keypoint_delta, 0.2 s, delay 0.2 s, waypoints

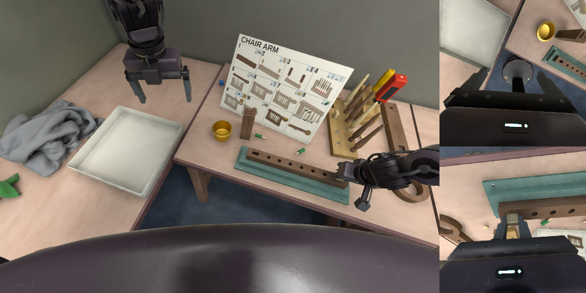R 416 591 235, 12 94 32, -94 0 34, 23. L -143 349 361, 0 100 0, 100 0 4, 110. Base. Camera 682, 0 86 52, 100 0 0

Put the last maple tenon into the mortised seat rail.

R500500499519500495479500509 L499500500501500501501501501 B500500500
